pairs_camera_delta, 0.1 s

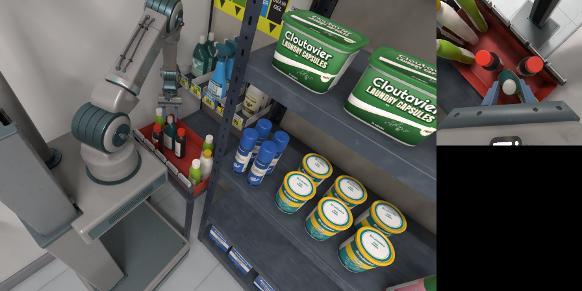R -236 -129 1133, -10 86 49, -98 -1 -18, 42. Base. Camera 1000, 14 -65 -75

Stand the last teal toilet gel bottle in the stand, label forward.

position x=+0 y=+0 z=+0 grip=-40 | base forward=+0 left=+0 turn_left=+0.0
